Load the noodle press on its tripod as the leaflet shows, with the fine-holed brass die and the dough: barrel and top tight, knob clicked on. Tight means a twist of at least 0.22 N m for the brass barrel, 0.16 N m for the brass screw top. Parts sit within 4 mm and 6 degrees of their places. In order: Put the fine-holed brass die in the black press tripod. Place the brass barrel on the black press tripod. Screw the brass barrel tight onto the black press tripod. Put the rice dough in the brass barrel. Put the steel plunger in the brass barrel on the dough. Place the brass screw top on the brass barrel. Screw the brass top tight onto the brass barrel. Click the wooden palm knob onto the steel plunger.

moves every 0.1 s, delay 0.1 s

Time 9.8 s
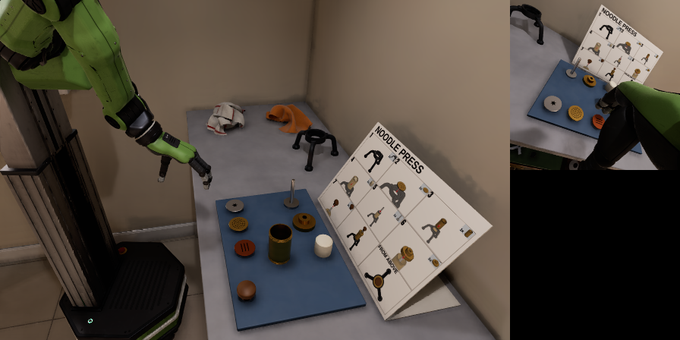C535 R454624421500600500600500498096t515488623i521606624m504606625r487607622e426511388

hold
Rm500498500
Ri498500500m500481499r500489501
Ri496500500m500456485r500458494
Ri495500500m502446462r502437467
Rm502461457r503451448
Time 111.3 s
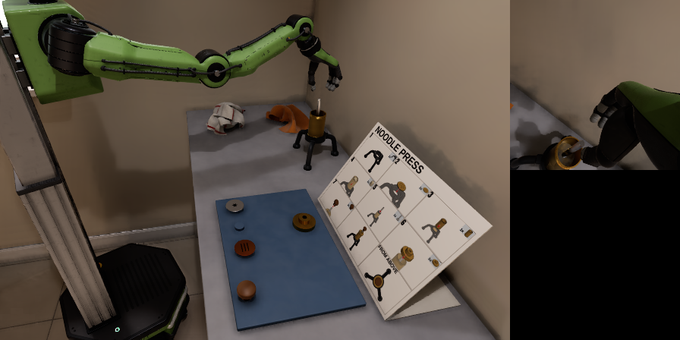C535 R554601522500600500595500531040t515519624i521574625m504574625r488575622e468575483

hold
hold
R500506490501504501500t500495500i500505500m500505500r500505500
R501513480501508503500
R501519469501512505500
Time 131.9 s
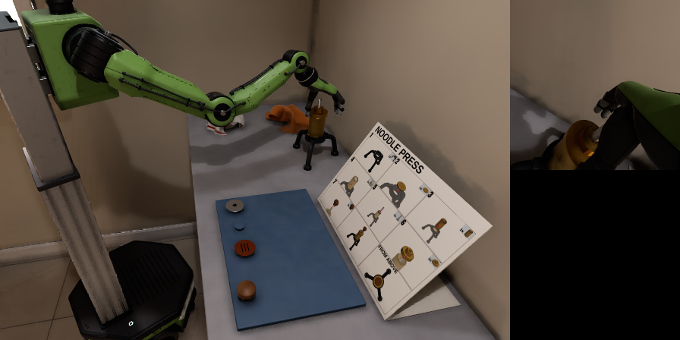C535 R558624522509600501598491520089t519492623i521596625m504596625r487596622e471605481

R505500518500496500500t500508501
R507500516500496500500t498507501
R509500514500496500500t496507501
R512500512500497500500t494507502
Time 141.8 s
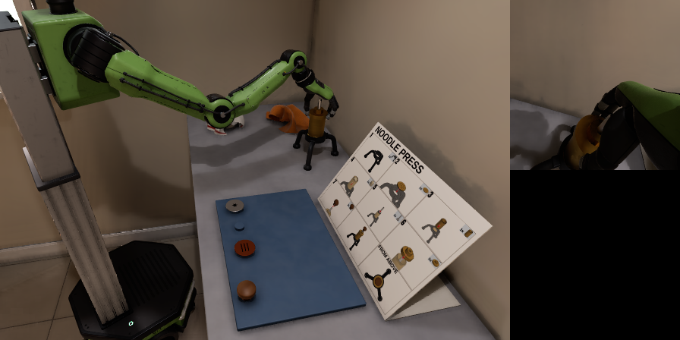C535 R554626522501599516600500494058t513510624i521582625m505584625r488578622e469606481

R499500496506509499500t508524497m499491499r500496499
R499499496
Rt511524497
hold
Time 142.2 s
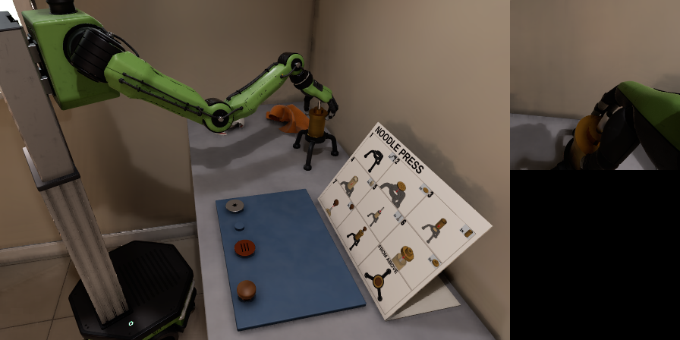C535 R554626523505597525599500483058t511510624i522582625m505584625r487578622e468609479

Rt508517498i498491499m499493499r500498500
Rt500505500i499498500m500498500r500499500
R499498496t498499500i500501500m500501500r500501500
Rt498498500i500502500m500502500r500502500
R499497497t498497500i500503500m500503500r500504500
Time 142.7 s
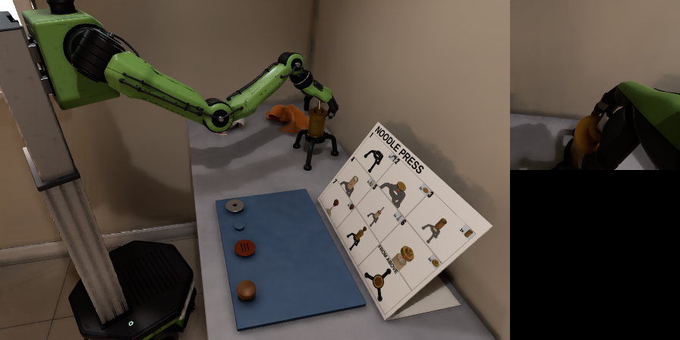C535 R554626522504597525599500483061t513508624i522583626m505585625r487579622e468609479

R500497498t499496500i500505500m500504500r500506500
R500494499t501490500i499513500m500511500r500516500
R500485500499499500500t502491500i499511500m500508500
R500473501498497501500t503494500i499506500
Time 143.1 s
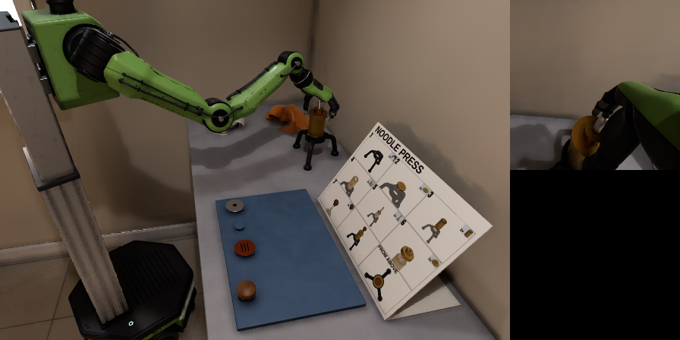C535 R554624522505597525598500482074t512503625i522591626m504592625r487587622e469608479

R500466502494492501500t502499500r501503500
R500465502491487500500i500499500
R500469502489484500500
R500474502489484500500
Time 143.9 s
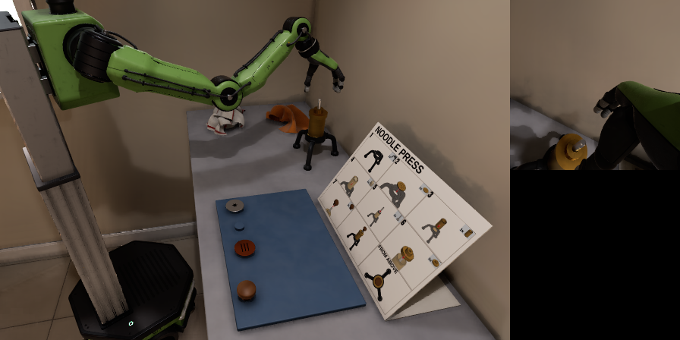C535 R554602522500600502599499516084t515497625i521596626m504596625r488597622e476593486

R500500500
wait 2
R500500500500500500500
Rt500499500i500501500
Rt500497500i501503500m500502500r500490500
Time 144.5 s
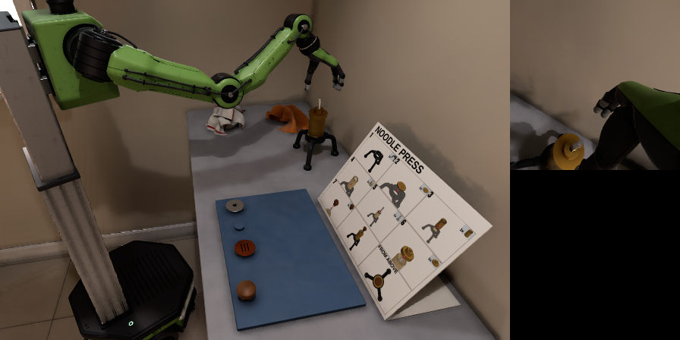C535 R554601522500600500598500519084t515497625i521596626m504596625r488597622e476592486

Rt501494499i502507499m501505500r500468491
Rt501493499i502508499m501508500r502447465
Rt500494499m502508500r502458449
Rt500496499m501505500r502480461
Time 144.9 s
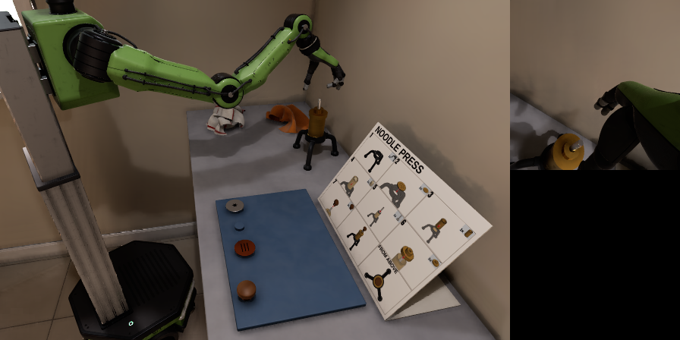C535 R554601522500600500598500519096t515490624i523605624m505603625r488549598e476592486

hold
Rr500499494
Rr500501495
hold
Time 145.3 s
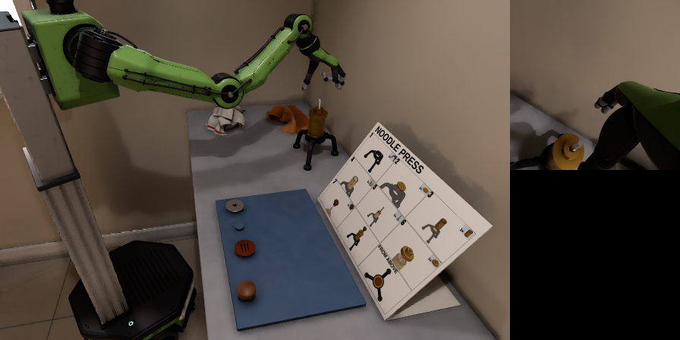C535 R554601522500600500598500519096t515488623i523606624m506606625r490539569e476592486

hold
B498500496
B491500484
B481501468
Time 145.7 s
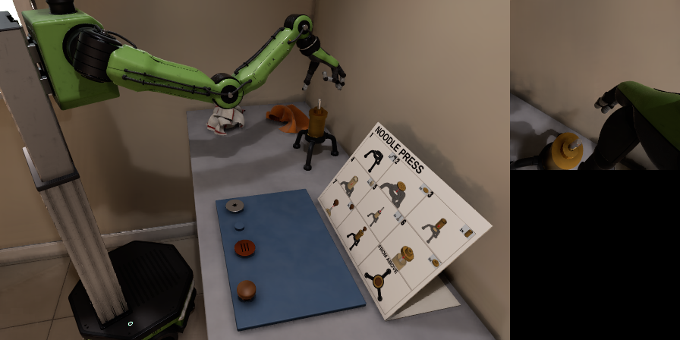C535 R554602520500600500598500518096t515488623i523606624m506606625r490541566e476592485

R498498496 B472501455
R497496495 B465501448
R497497499 B461501442
B461501439
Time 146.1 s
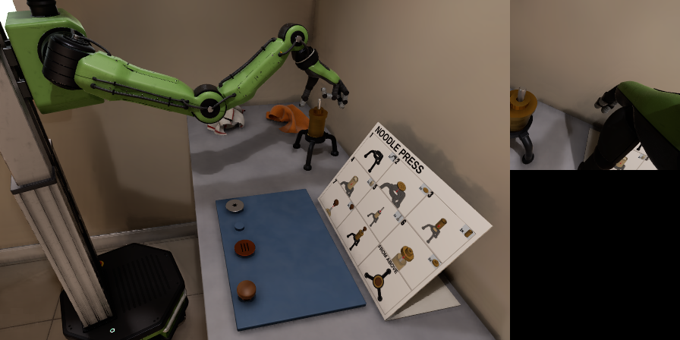C535 R547601481500600500600500502096t515488623i523606624m506606625r490541566e466592463

B464501441
B469501449
B477500462
B487500480
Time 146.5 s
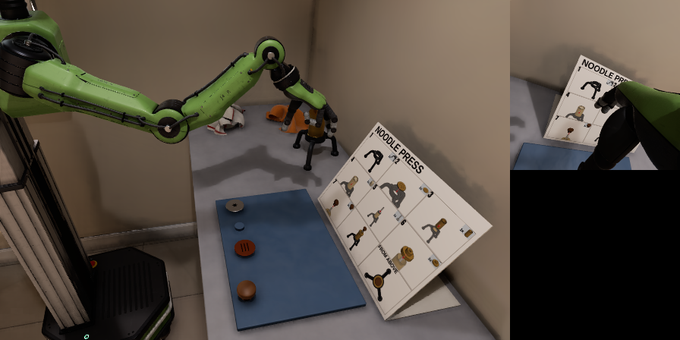C535 R531601442500600500599500485096t515488623i523606624m506606625r490541566e447592437

R502502504
hold
R502502501
hold
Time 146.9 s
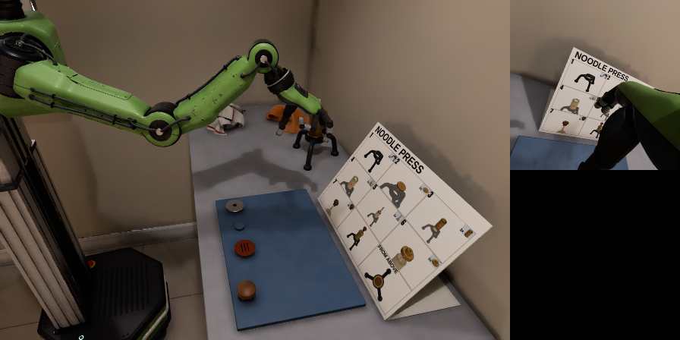C535 R529602440500600500599500484096t515488623i523606624m506606625r490541566e443592433

R498498498
hold
hold
hold
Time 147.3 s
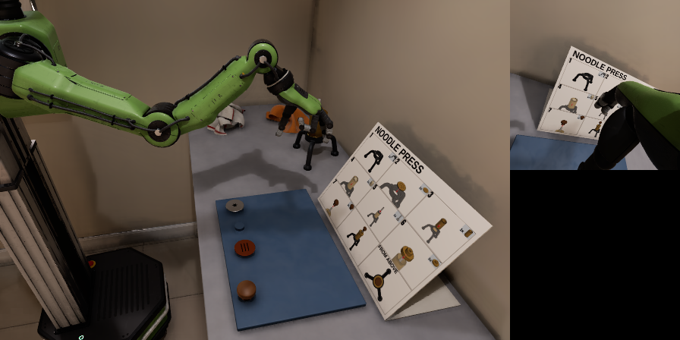C535 R529601438500600500599500483096t515488623i523606624m506606625r490541566e443592432

hold
hold
hold
hold
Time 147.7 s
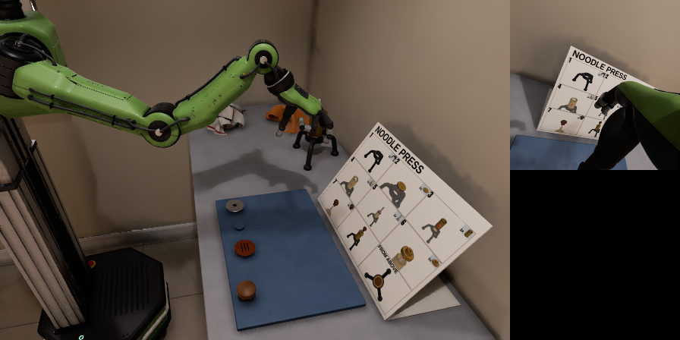C535 R529601438500600500599500483096t515488623i523606624m506606625r490541566e443592432

hold
hold
R496506490501505501500t500509501i500493501m500496500
R493513480502510503500t500517501i500485501m500488500
R490519470503515504500t500515501i500486501m500488500
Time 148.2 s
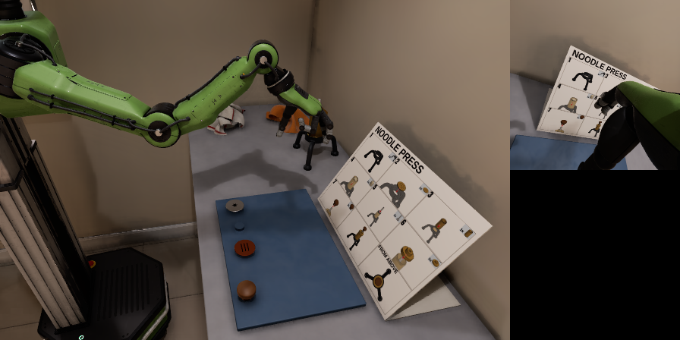C535 R528602437500600500598500481096t515490623i523603625m506605625r490541566e443592431

R488521464503517504500t500512500i500489500m500488500
R485522462502519504500i500496500m500489500
R484521462502519504500i500497500m500495500
R483520462501519503500i500497500m500495500
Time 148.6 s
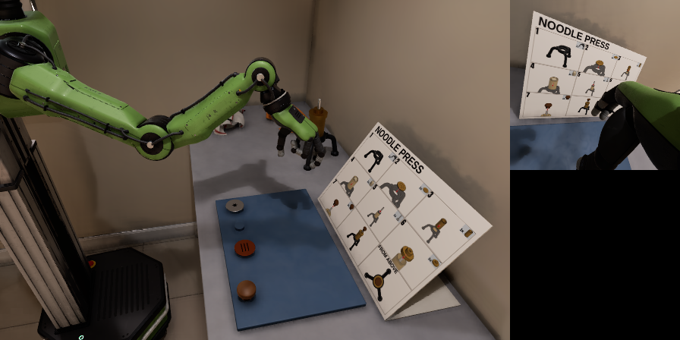C535 R524611423494600505591507458066t515507624i523587626m506589625r490541566e440597423

R482521462501520503500t500509500m500498500
R481520462500520502500t500501500m500498500
R481519462500520502500
R480518463499519502500
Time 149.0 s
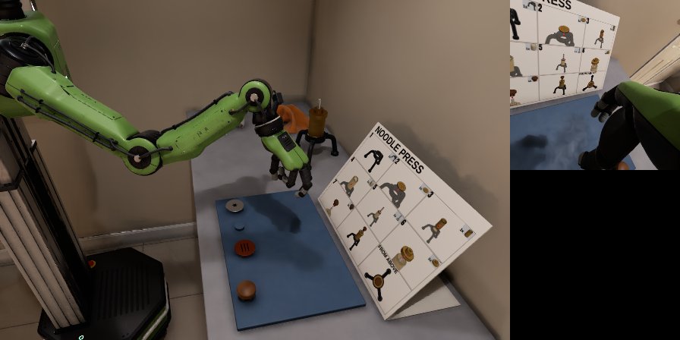C535 R517619408493599509575511435057t515513624i523585626m506585625r490541566e436601414

R479517463498519501500
R478517463498519500500
R478517463497519500500
R477518463497519500500
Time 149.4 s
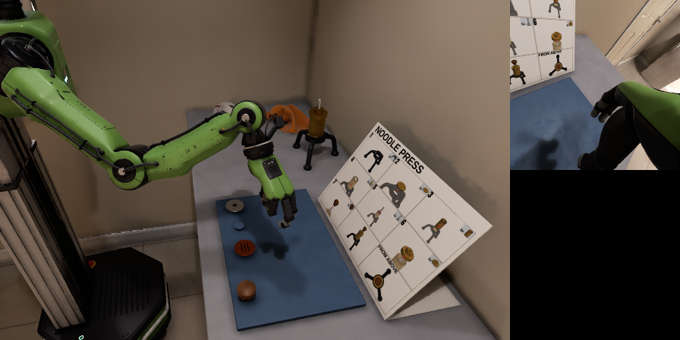C535 R509627392494599509553511416060t515510624i523585626m506585625r490541566e430605404

R477518463496519499500
R476519464495519498500
R477520465495518498500
R480520471496514499500
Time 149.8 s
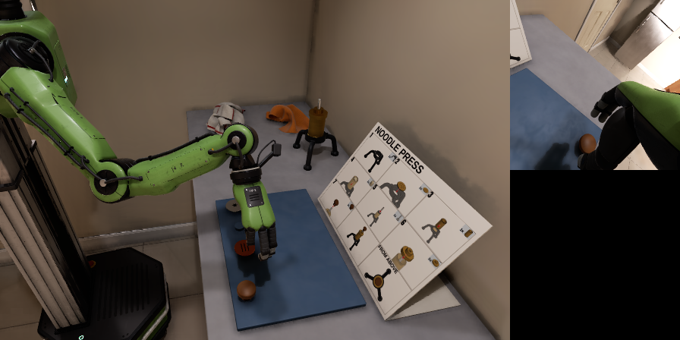C535 R500634376498600505528505404060t515510624i523585626m506585625r490541566e423607396

R485517479496509499500
R491510489498505499500
R497503497499502500500
R499500500
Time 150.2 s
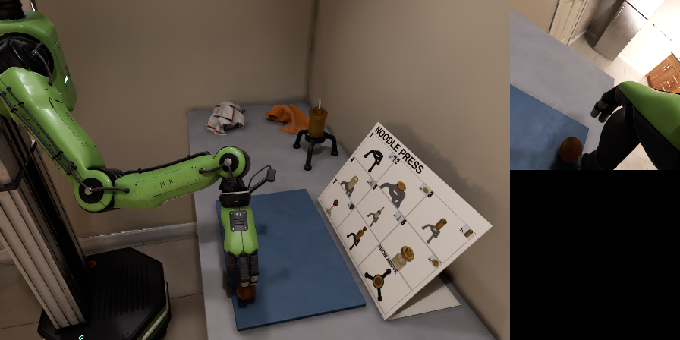C535 R494641367500600500514500401060t515510624i523585626m506585625r490541566e418609391

hold
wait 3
R501501501
hold
hold
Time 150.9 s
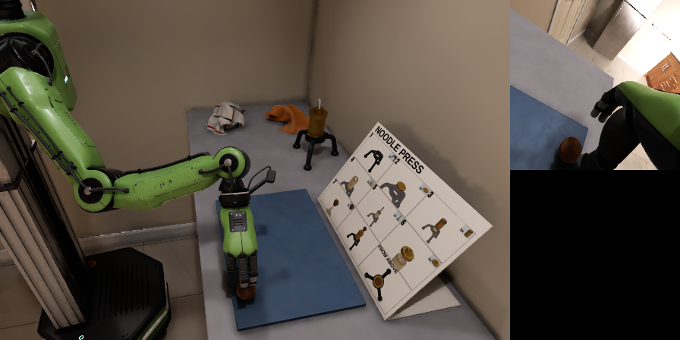C535 R494641367500600500513500401060t515510624i523585626m506585625r490541566e418609391

R500499500
hold
R500505500500499500500
R500517501500498500500
R500528502500497500500
R500533501500496500500
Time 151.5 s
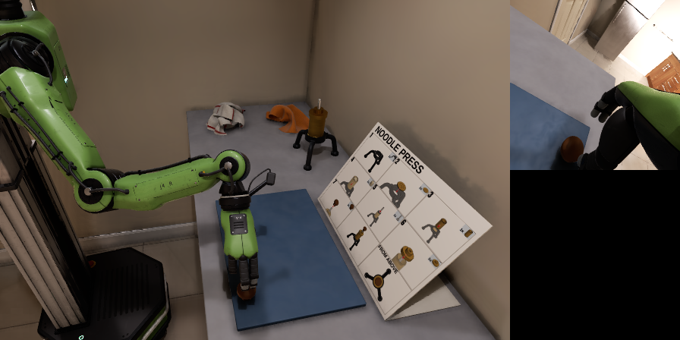C535 R494644367499600500515500401060t515510624i523585626m506585625r490541566e417610391

R499532500500495500500
R500526501500495500500
R500519501500496500500
R500514501500497499500
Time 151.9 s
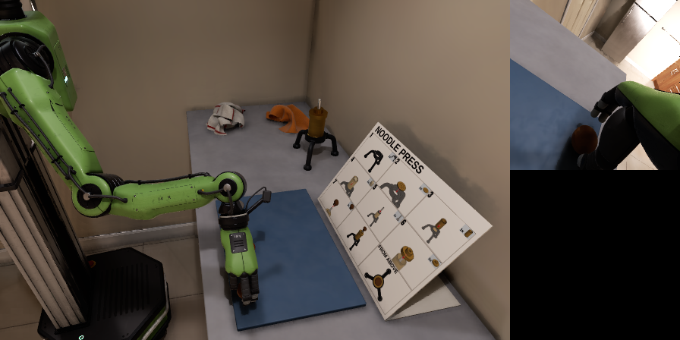C535 R494657367499600500521500402060t515510624i523585626m506585625r490541566e414614392

R500509500500498499500
R500504500
R500500500500499500500
hold
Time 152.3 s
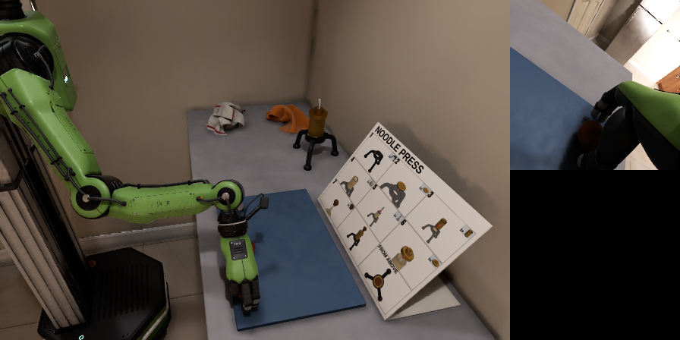C535 R494661367500600500524500403060t515510624i523585626m506585625r490541566e413616393

R500499500500500500500
hold
R500500500t500504500i500497500m500496500
Rt500505500i500496500m500495500
Rt500505500i500496500m500495500
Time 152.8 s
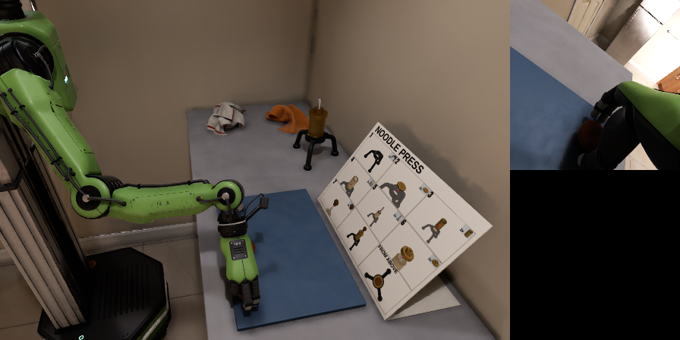C535 R494661367500600500525500403056t515512624i523583626m506582625r490541566e413616393

Rt500504500i500495500m500495500
Rt500504500i500495500m500495500
Rt500504500i500495500m500495500
Rt500504500i500495500m500495500
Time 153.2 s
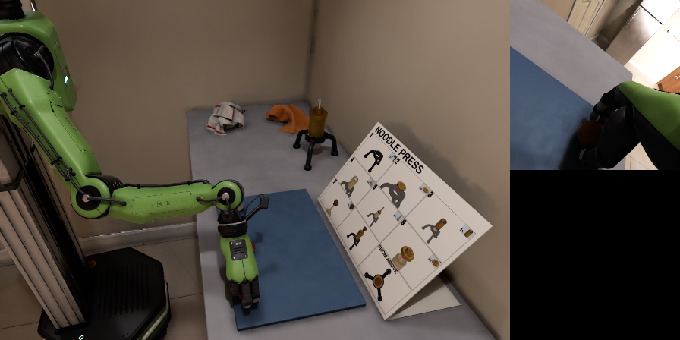C535 R494661367500600500525500403045t515517624i523577626m506576625r490541566e413616393

Rt500504500i500494500m500495500
Ri500494500m500495500
Rt500502500i500499500m500499500
Rt500507499i500498499m500498499r500500499
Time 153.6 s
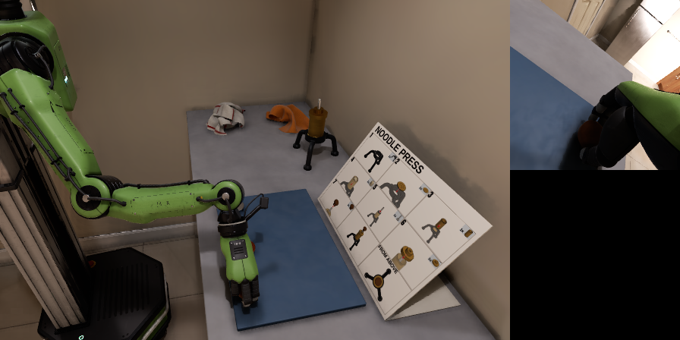C535 R494661367500600500525500403039t515518624i523572626m506572626r490541566e413616393

Rt501513498i500495499m500495498r500500497
Rt501513498
Rt501514498i499492499m500493498r500500497
Rm500492498r500500497
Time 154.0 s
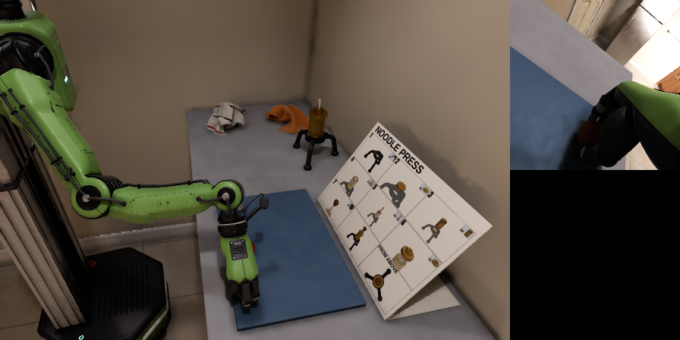C535 R494661367500600500525500403037t515520624i524572626m506572625r490541563e413616393

Ri499492498
R500499500m500493498r500501497
R500496500500501500500
R500492500500502500500
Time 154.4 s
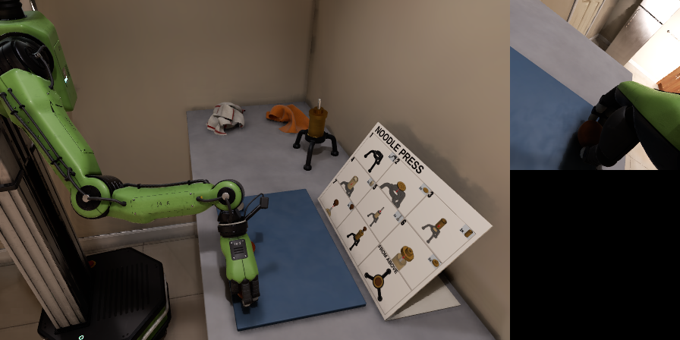C535 R494661367500600500524500403037t515520625i524571625m506571625r490541559e413616393

R500487500500503500500t501514497r500501497
R499483500500504500500
R499480500500504500500
R500481501500503500500
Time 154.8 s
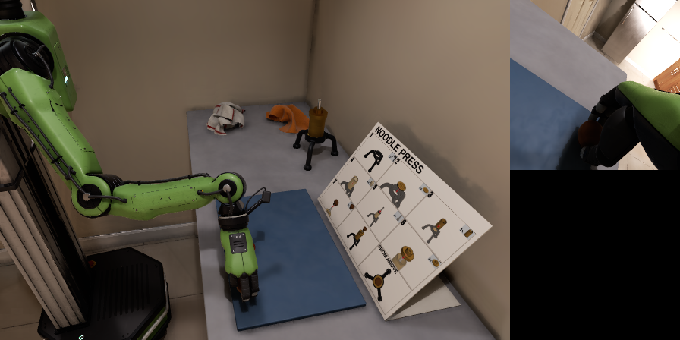C535 R494655367500600500520500402037t515520624i524571625m506571625r490542556e414614392

R500488501
hold
hold
hold
B504500505
